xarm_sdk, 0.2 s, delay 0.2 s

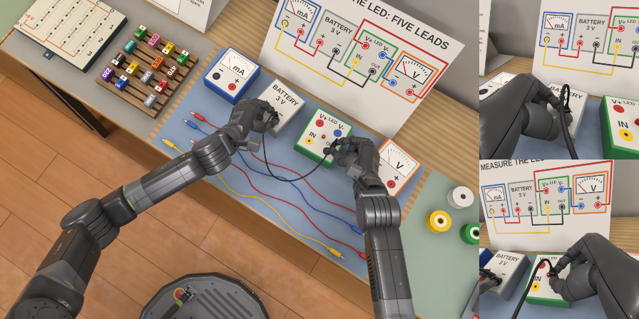R 648 85 924, 0 71 -71, 100 0 0, 0, tips 15 36 123, 16 56 125, 6 45 62, -10 43 56, -22 42 51. L 620 255 869, 55 -40 -73, -74 -64 -20, 0, tips 23 -38 123, 16 -59 126, 7 -45 63, -10 -43 56, -22 -41 51. Base. Camera 287 53 1873, 19 18 -96, 66 -75 -1
right.set_servo_cartesian([647.6, 84.6, 923.6, 179.9, -44.9, 90.3])
right.set_gripper_position(0)
right.move_thumb(15.3, 35.7, 123.4)
right.move_index(16.1, 56.1, 124.8)
right.move_middle(6.2, 45.5, 62.5)
right.move_ring(-10.0, 43.2, 56.0)
right.move_little(-22.0, 41.7, 50.8)
left.set_servo_cartesian([620.0, 255.0, 869.0, -164.5, -40.4, -59.5])
left.set_gripper_position(0)
left.move_thumb(23.2, -38.0, 122.9)
left.move_index(16.1, -58.7, 125.5)
left.move_middle(6.7, -45.0, 62.6)
left.move_ring(-10.0, -43.1, 55.7)
left.move_little(-21.7, -41.3, 50.9)
base.move(0.0, 0.0, 0.0)

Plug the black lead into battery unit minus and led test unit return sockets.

right.set_servo_cartesian([650.4, 85.5, 921.9, 180.0, -44.8, 90.2])
right.set_gripper_position(3)
right.move_thumb(20.5, 66.5, 108.5)
right.move_index(22.1, 27.5, 109.9)
right.move_middle(6.1, 45.5, 62.4)
right.move_ring(-10.2, 42.6, 55.8)
right.move_little(-21.4, 41.2, 51.1)
left.set_servo_cartesian([624.7, 256.7, 872.3, -168.4, -39.9, -56.8])
left.set_gripper_position(29)
left.move_thumb(22.1, -34.7, 122.6)
left.move_index(15.1, -62.0, 125.5)
left.move_middle(6.6, -45.0, 62.5)
left.move_ring(-10.2, -42.9, 55.6)
left.move_little(-21.2, -40.9, 51.3)
base.move(0.0, 0.1, 0.0)
